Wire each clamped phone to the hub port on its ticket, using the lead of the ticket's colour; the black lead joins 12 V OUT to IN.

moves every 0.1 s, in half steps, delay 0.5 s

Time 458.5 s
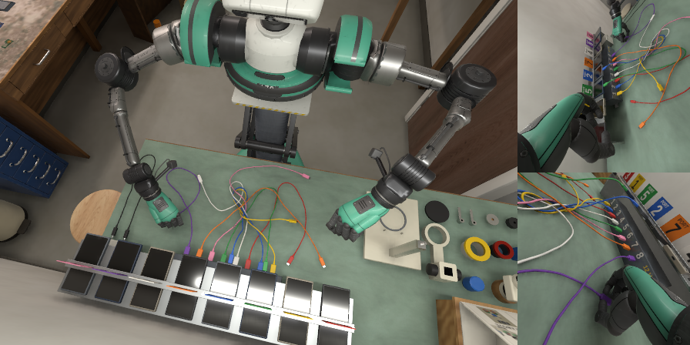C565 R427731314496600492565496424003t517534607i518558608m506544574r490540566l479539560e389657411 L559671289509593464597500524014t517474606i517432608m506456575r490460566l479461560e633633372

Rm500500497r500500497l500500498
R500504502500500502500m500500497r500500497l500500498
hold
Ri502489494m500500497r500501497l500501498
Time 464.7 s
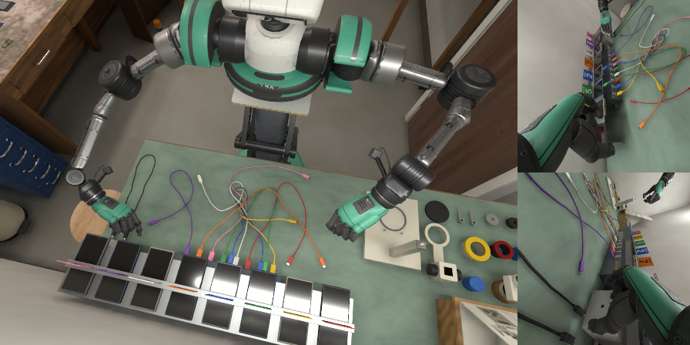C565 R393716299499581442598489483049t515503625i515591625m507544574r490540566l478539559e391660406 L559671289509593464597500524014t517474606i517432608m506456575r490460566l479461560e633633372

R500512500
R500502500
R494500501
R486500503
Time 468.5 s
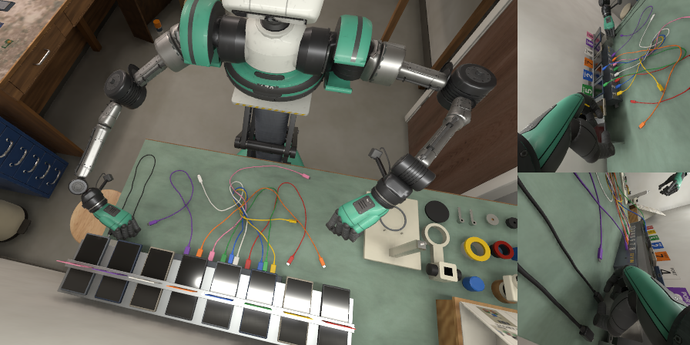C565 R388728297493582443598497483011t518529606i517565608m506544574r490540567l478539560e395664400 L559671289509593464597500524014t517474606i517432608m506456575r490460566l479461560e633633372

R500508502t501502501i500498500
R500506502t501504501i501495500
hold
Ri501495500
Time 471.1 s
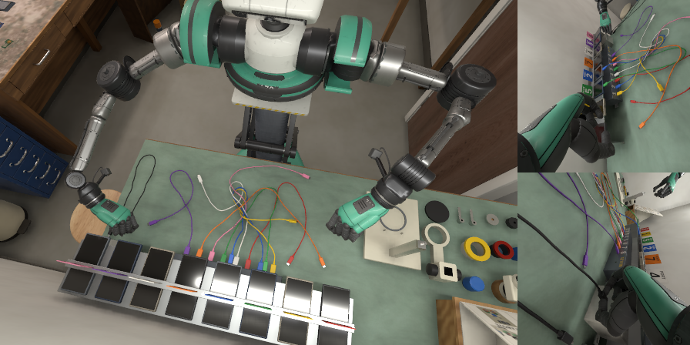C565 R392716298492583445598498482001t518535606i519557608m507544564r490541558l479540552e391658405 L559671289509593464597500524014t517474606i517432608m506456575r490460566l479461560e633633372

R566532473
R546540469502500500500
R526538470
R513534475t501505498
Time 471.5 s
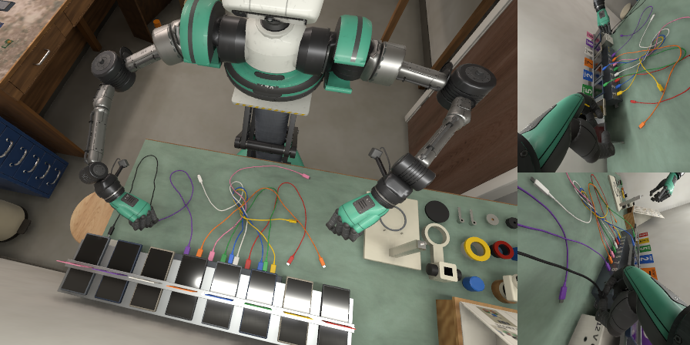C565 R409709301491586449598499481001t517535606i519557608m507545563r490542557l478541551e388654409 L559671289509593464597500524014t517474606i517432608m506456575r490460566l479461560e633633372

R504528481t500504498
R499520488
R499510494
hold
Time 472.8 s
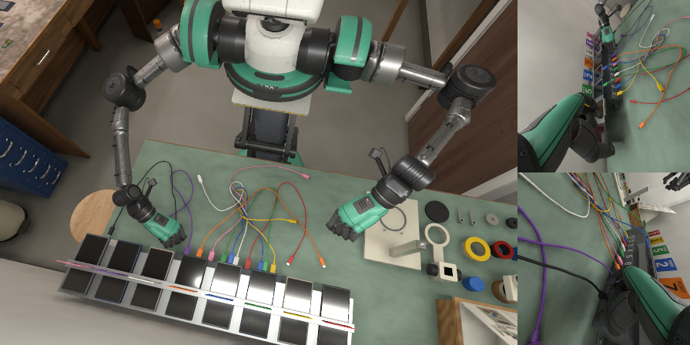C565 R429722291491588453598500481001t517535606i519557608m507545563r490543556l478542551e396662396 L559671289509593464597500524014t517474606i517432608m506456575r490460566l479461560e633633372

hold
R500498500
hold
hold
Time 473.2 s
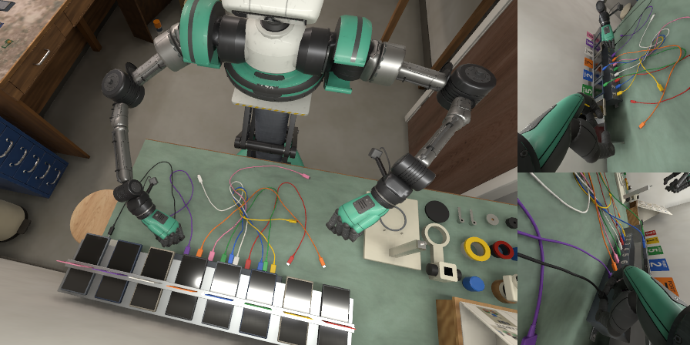C565 R428720290488583446598500479001t517535606i519557608m507545563r490543556l478542551e394662399 L559671289509593464597500524014t517474606i517432608m506456575r490460566l479461560e633633372

R498500500
R496498499
R496498499498502500500
R498498498
R500500498
R499500494
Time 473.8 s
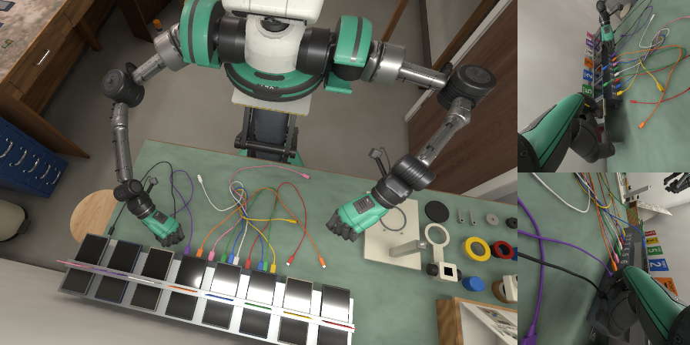C565 R428720290488583445598500479001t517535606i519557608m507545563r490543556l478542551e394662399 L559671289509593464597500524014t517474606i517432608m506456575r490460566l479461560e633633372

R498500492
R499498494
R499498496
R499500496
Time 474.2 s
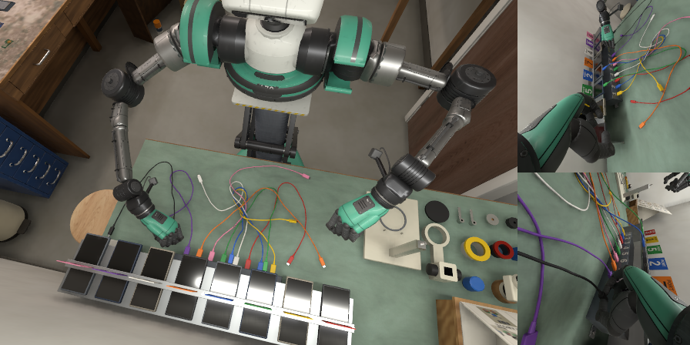C565 R427720290487582444598500478001t517535606i519557608m507545563r490543556l478542551e394662399 L559671289509593464597500524014t517474606i517432608m506456575r490460566l479461560e633633372

R500500498
hold
hold
R500500500494500501500t501507498i501493496
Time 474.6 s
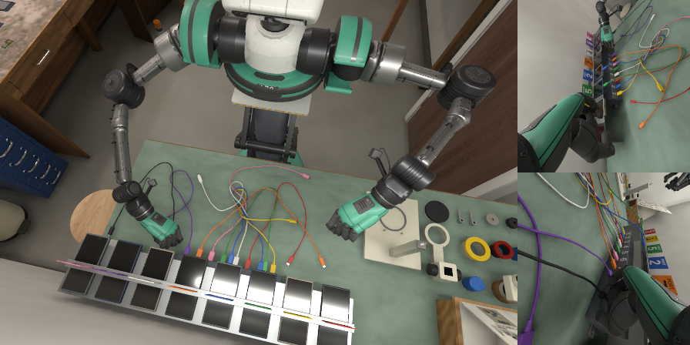C565 R427720289487582444598500478001t517535606i519557608m507545563r490543556l478542551e394662398 L559671289509593464597500524014t517474606i517432608m506456575r490460566l479461560e633633372

R500500500490500502500t501508497i501491495
R500500502488500503500t501509496i502490494
R500500500486500503500t501509496
R500500498488500503500
R497498497492500502500
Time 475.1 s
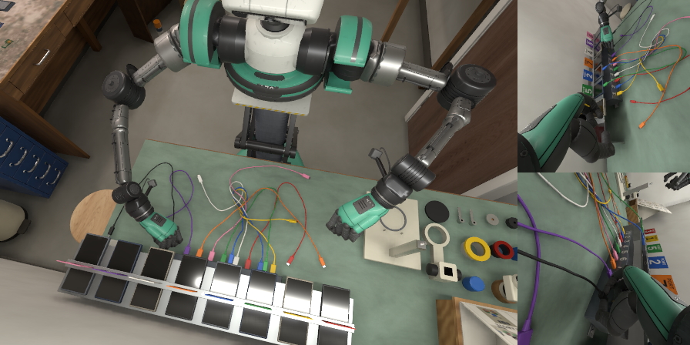C565 R427720288487582444598500478001t517535606i519557608m507545563r490543556l478542551e395662398 L559671289509593464597500524014t517474606i517432608m506456575r490460566l479461560e633633372

R497500497
R497500497
hold
R498498498
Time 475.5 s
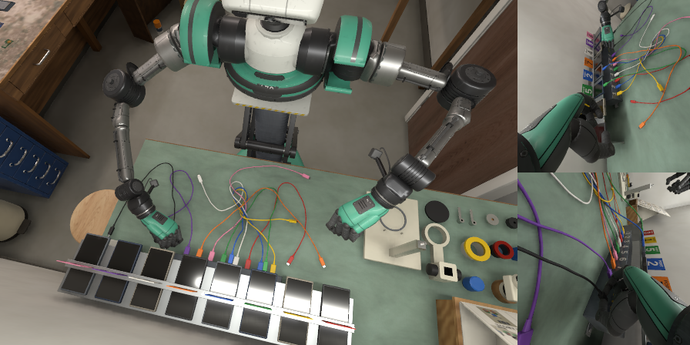C565 R427720288486577438598500478001t517535606i519557608m507545563r490543556l478542551e394663401 L559671289509593464597500524014t517474606i517432608m506456575r490460566l479461560e633633372

hold
Rt501510496i501489494
Rt502512494i502487492
Rt502514493i503486491
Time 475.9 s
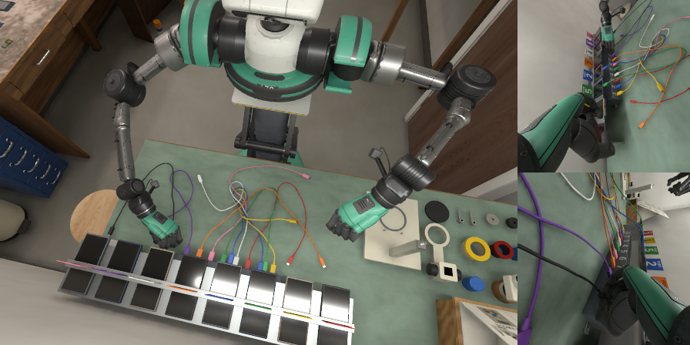C565 R426719287485575435598500478001t517535606i519557608m507545563r490543556l478542551e394664401 L559671289509593464597500524014t517474606i517432608m506456575r490460566l479461560e633633372

Rt502512494i503488493
Rt500504498i501496498
R500500498t500499500i500501500
Rt500498500
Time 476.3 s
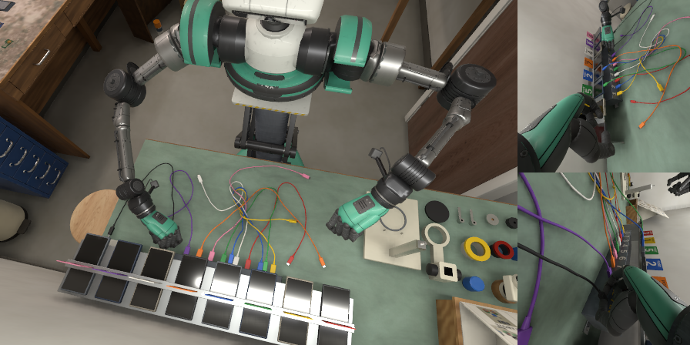C565 R426719287485575435598500478001t517535606i519557608m507545563r490543556l478542551e394664401 L559671289509593464597500524014t517474606i517432608m506456575r490460566l479461560e633633372

Rt500497500i500502500
Ri500502500
hold
Ri500503500m500499504r500499502l500499501
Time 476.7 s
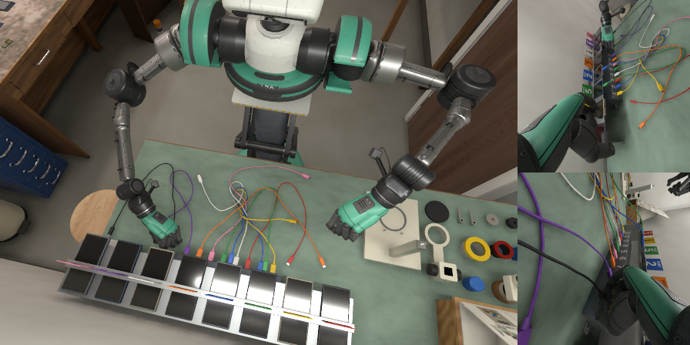C565 R426719287485574435598500478001t518535606i518557608m507545563r490543556l478542551e394664401 L559671289509593464597500524014t517474606i517432608m506456575r490460566l479461560e633633372

Rt500501500m500498507r500498506l501498505
R500500502m500499509r500499504l500499504
R501500504r500497504l500499503
R502498510502500500500m500500504r500498504l500500502
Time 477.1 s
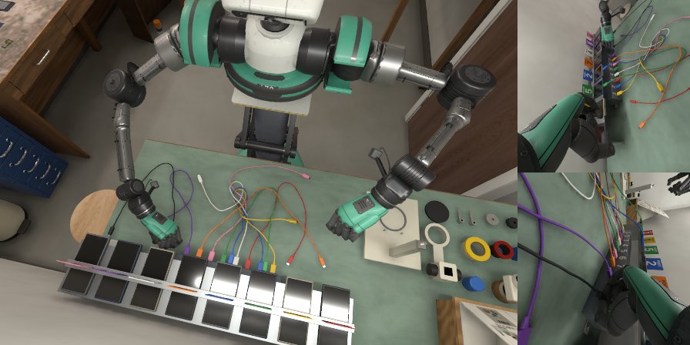C565 R426719287485574435598500478005t518532606i518559608m507545563r490543556l478542551e394664401 L559671289509593464597500524014t517474606i517432608m506456575r490460566l479461560e633633372

R503498516504500499500m500500503
R505500521507500496500l501500502
R505502523509498496500r500500502
R504500520511498495500l500500502
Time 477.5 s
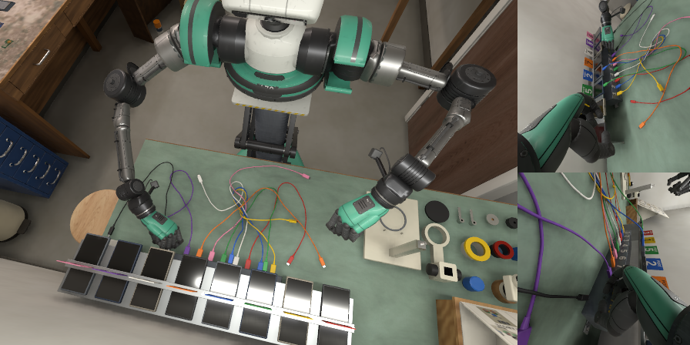C565 R426719287485574435598500478005t518532606i518562608m507543569r490542560l478540555e394664401 L559671289509593464597500524014t517474606i517432608m506456575r490460566l479461560e633633372

R503500514513498495500r500501501l500500502
R501500506513498495500r500501501
R500500502511498495500e503494485
R500500500509498496500
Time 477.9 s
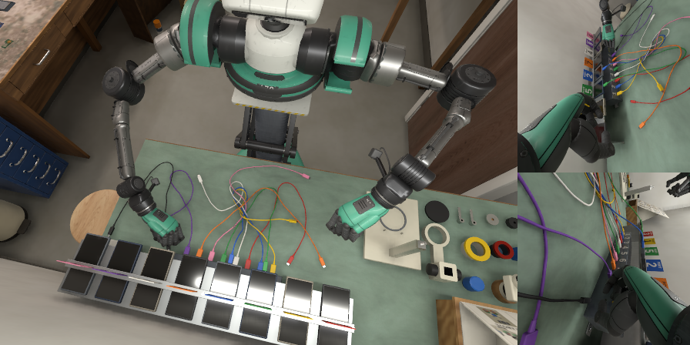C565 R427719289486576436597500478005t518533606i518562608m507543574r490539564l478540556e393663403 L559671289509593464597500524014t517474606i517432608m506456575r490460566l479461560e633633372

R500500500507498496500
hold
R500498500502500500500
hold
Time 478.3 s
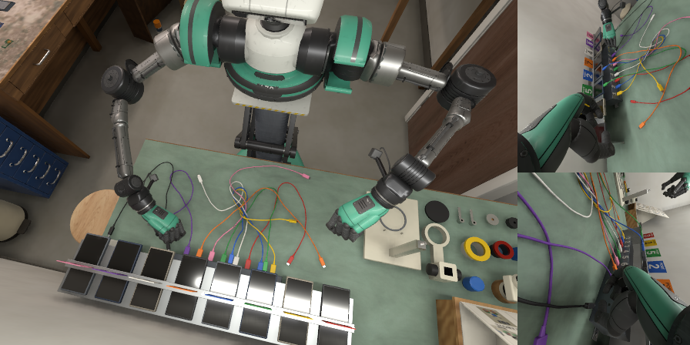C565 R428720293490582444598498479005t518533606i518562608m507543574r490540566l478540559e393662402 L559671289509593464597500524014t517474606i517432608m506456575r490460566l479461560e633633372

R500500500
hold
hold
R490512502t500502500i500497500
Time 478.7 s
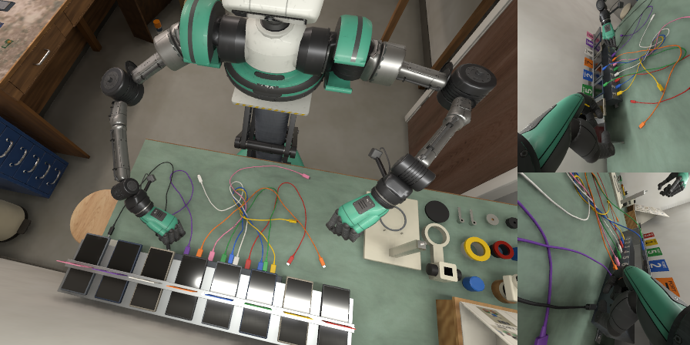C565 R428720293492585448598497480005t518533606i518562608m507543574r490540566l478540559e393661400 L559671289509593464597500524014t517474606i517432608m506456575r490460566l479461560e633633372

R480522504i500498499
R482522504t501508497i501492496m500500498r500500498l501500499
R488514501t500503500i500497500m499500500r500499500l500499501
R493504495t500505498i501494498m500500499r500500499l500500499
R500498490t499497502i499501502m500500501r500500501l500500501
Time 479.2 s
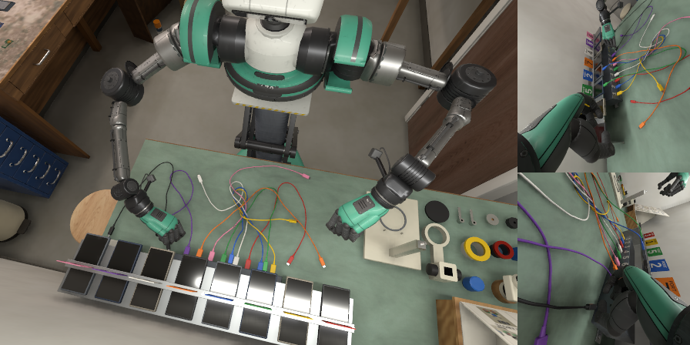C565 R428720293492586449598497480005t518533606i518562608m507543574r490540566l478540559e394661400 L559671289509593464597500524014t517474606i517432608m506456575r490460566l479461560e633633372

R502494483t500499500i500498500
R502494483t501507496i502492496m500500498r500501498l501500499
R505492487t500500501i500502501m500500501r500500501l501500500
R506492490i499504502r500500501
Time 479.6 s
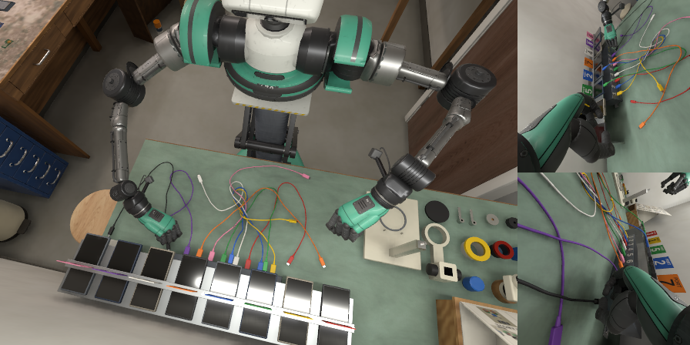C565 R424724294492586449598497480000t518538605i519556606m506543573r490540565l479539559e394663401 L559671289509593464597500524014t517474606i517432608m506456575r490460566l479461560e633633372

R507492492l500500501
R505492493
R502494491
R500498492
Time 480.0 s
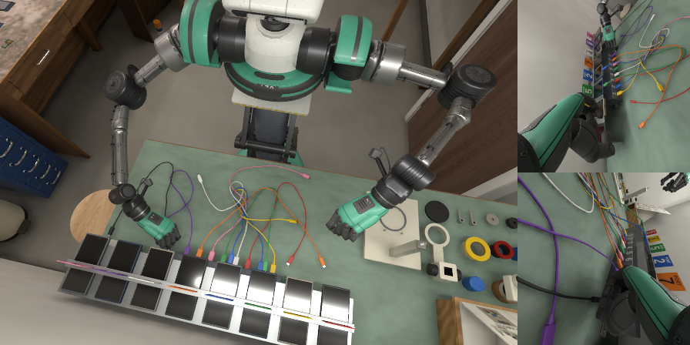C565 R424724291492586449598497480000t518539605i520553606m506543573r490540566l479539559e395663398 L559671289509593464597500524014t517474606i517432608m506456575r490460566l479461560e633633372

R499500494
R499500496
hold
hold
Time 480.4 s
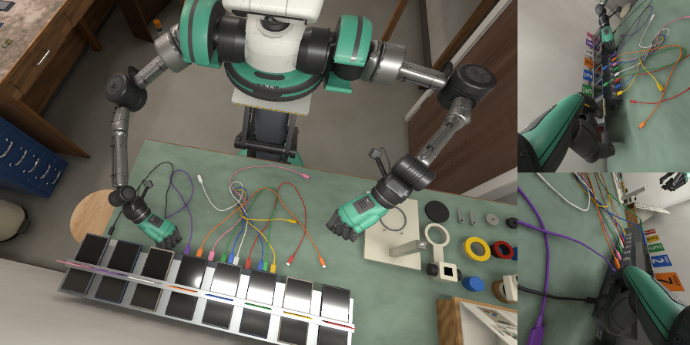C565 R426722289492586449598497480000t518537606i519557608m506543575r490540566l479539560e396663396 L559671289509593464597500524014t517474606i517432608m506456575r490460566l479461560e633633372

hold
R500500500t500494500i499505500
R501500504
R502500508r500500499
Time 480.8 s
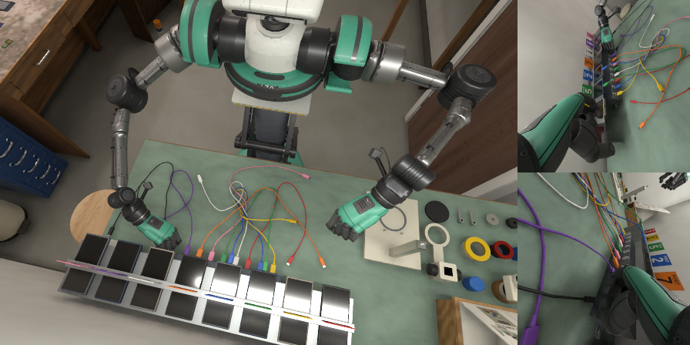C565 R426722288492586449598497480000t518537606i519557608m506543575r490540566l479539560e397664395 L559671289509593464597500524014t517474606i517432608m506456575r490460566l479461560e633633372

R502500508
R501498506
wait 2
Rr500500501
hold
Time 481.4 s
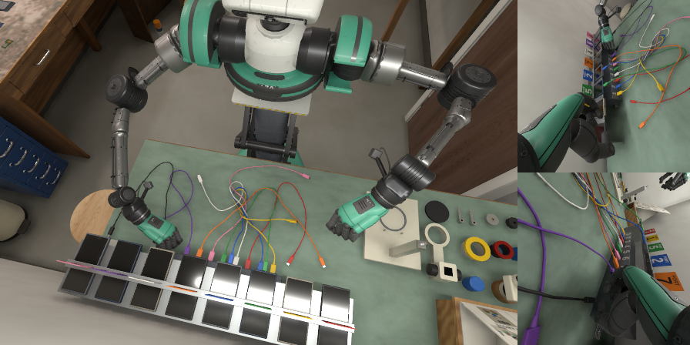C565 R426722288492586449598497480005t518532606i518561608m507543575r490540566l479539560e396664396 L559671289509593464597500524014t517474606i517432608m506456575r490460566l479461560e633633372

hold
R499500506500496500500t500497500i500503500
R500500510498490500500
R498500511496482501500
R495500507496476501500
R495502503496470499500
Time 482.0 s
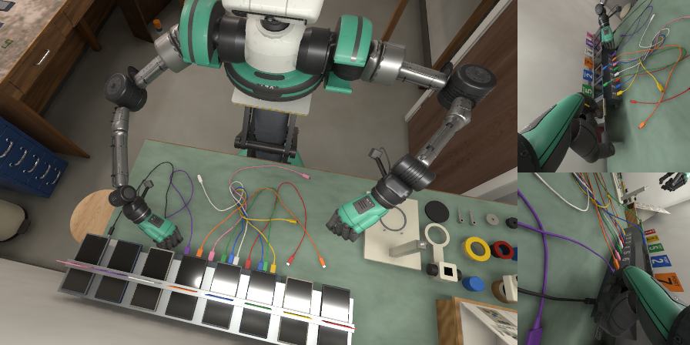C565 R426722289492586449598497480006t518532606i518562608m507543575r490540566l479539560e396663396 L559671289509593464597500524014t517474606i517432608m506456575r490460566l479461560e633633372

R492502502496466499500
R492500500496464501500
R493498495496466501500
R495500495496472499500
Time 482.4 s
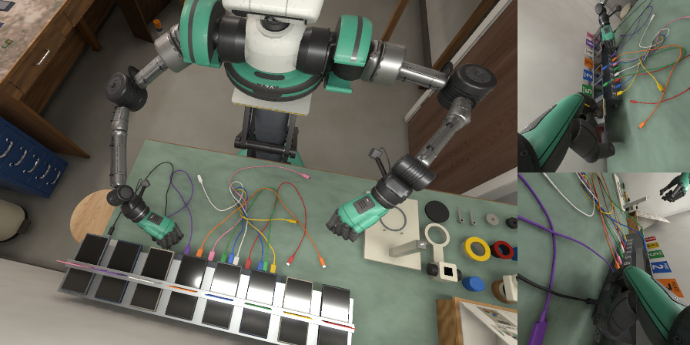C565 R426722291497585447599497490010t518529606i518565608m506543575r490540566l479539560e396664397 L559671289509593464597500524014t517474606i517432608m506456575r490460566l479461560e633633372

R495500497498480500500
R496500499500488500500
R498500498500496500500
hold
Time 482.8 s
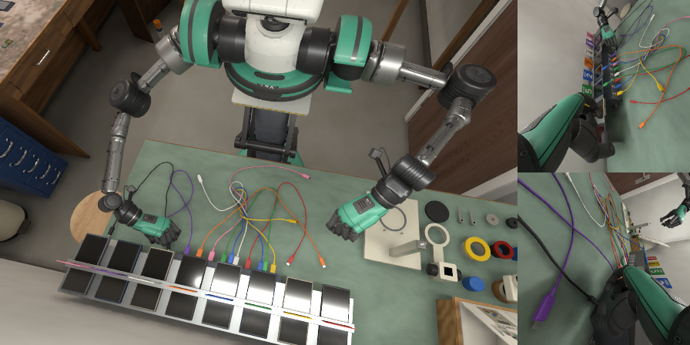C565 R425722291511583445599497515011t518529606i518565608m506543575r490540566l479539560e399665392 L559671289509593464597500524014t517474606i517432608m506456575r490460566l479461560e633633372

hold
hold
R500506500
R500516498e503498493
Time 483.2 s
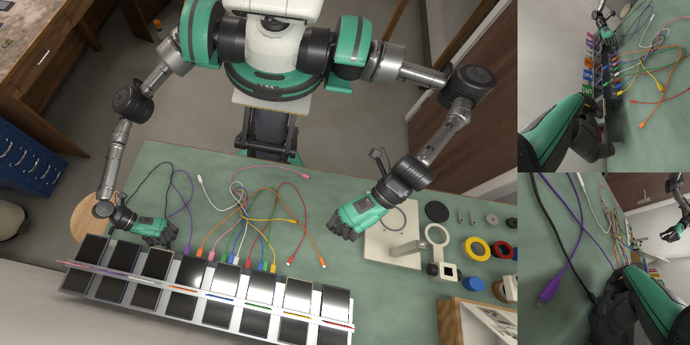C565 R424722290519582446596497528011t518529606i518565608m506543575r490540566l479539560e403665386 L559671289509593464597500524014t517474606i517432608m506456575r490460566l479461560e633633372

R500526498
R500530498
R500528500
R500520502
R500512502500500502500
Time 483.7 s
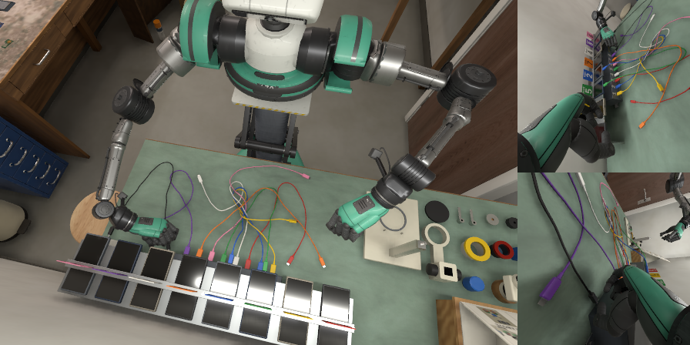C565 R424723290518582446596497528011t518529606i518565608m507543575r490540566l479539560e403666386 L559671289509593464597500524014t517474606i517432608m506456575r490460566l479461560e633633372

hold
hold
hold
Rt500505500i500495500
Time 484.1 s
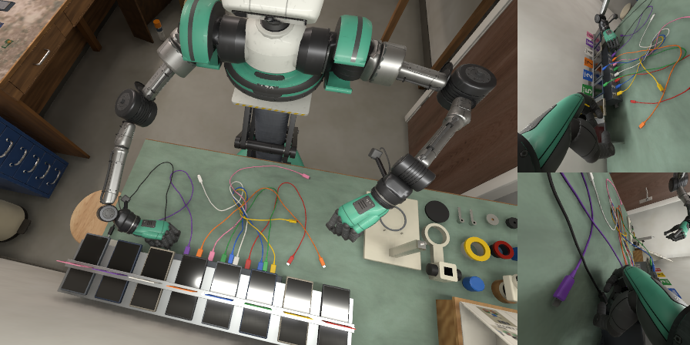C565 R424729289518582446596497528011t518529606i518565608m507543575r490540566l479539560e405667384 L559671289509593464597500524014t517474606i517432608m506456575r490460566l479461560e633633372

R499504504
hold
Ri501495500
Rt500501500
Rt500502500i500495500
Rt500503500i500495500
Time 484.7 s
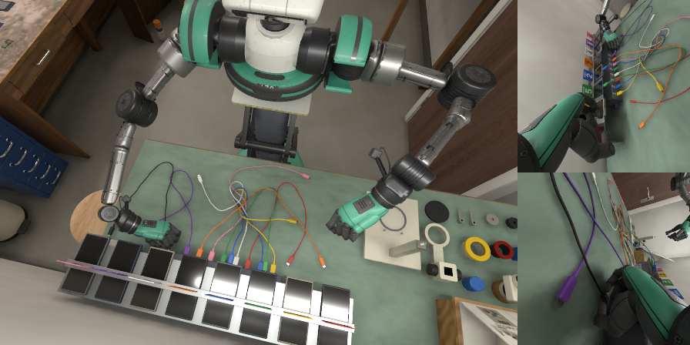C565 R424730290518582446596498528010t517529606i518564608m507543575r490540566l479539560e405667384 L559671289509593464597500524014t517474606i517432608m506456575r490460566l479461560e633633372

Rt500500499i500499499r500500499
R496504501t501504497i501495497m500500498r500500497l500500498
Rt502509495i502491495m500500497
Rt502510495i502490495m500500497r500500497l501500497
